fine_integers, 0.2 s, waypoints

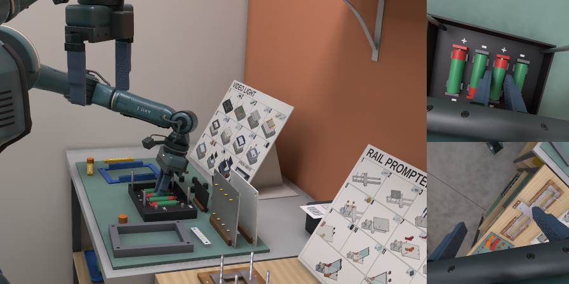R 333 -270 444, 0 0 -100, 43 90 0, 110. L 411 387 28, -30 -7 -95, -25 97 1, 22. Base. Camera 431 -1147 620, 8 96 -28, 100 -7 4
33268,-26955,44408,6853,30620,-35,11000,41110,38713,2847,3566,-28051,452,2156,0,0,0

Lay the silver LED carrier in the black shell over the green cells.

33266,-26957,44414,6853,30619,-34,11000,41111,38714,3798,3628,-28048,461,3156,-3,-10,0
